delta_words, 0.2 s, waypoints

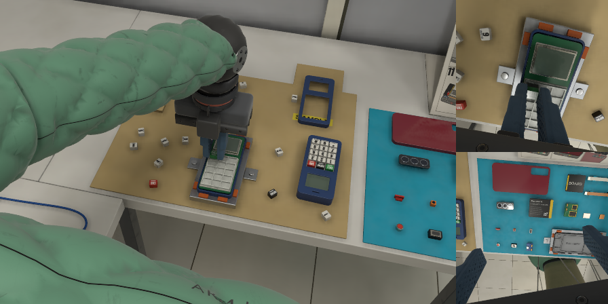R 424 348 530, 0 100 0, 100 0 8, 110. L -12 606 508, 0 100 0, 98 0 -22, 13. Base. Camera 1458, 1 77 64, 100 -2 0

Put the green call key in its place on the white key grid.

R right 0 tipaway 0 L right 1 down 1 away 1 cw 1 close 2 B500500500
